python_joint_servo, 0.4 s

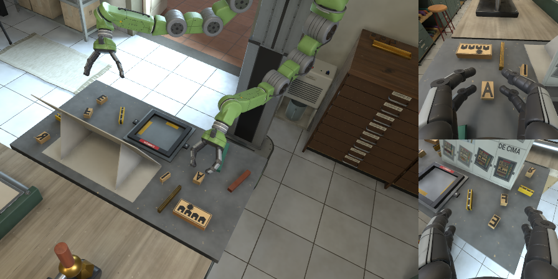R joints 47 42 34 29 81 -115 56, 632 -536 138, 59 37 -72, 54 -84 0, 126, tips 18 -74 147, 18 74 147, -18 74 147, -18 -74 147. L joints -18 20 40 41 -6 -58 132, 792 42 77, 82 3 -57, 4 -100 0, 45, tips 18 31 147, 18 -30 147, -18 -30 147, -18 30 147. Torso joints 680. Base. Camera 1453 279 1007, -64 -22 -74, -46 88 14
right.servo_j([0.820, 0.735, 0.591, 0.511, 1.417, -2.001, 0.977])
right.gripper.move(0.126)
right.move_thumb(0.018, -0.074, 0.147)
right.move_index(0.018, 0.074, 0.147)
right.move_middle(-0.018, 0.074, 0.147)
right.move_ring(-0.018, -0.074, 0.147)
left.servo_j([-0.311, 0.357, 0.697, 0.717, -0.105, -1.020, 2.299])
left.gripper.move(0.045)
left.move_thumb(0.018, 0.031, 0.147)
left.move_index(0.018, -0.030, 0.147)
left.move_middle(-0.018, -0.030, 0.147)
left.move_ring(-0.018, 0.030, 0.147)
torso.move(0.680)
base.move(0.000, 0.000, 0.000)

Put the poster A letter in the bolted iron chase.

right.servo_j([0.820, 0.734, 0.592, 0.511, 1.417, -2.001, 0.977])
left.servo_j([-0.305, 0.425, 0.584, 0.654, -0.188, -0.892, 2.326])
left.move_thumb(0.018, 0.030, 0.146)
left.move_index(0.018, -0.031, 0.146)
left.move_middle(-0.018, -0.031, 0.146)
left.move_ring(-0.018, 0.031, 0.147)
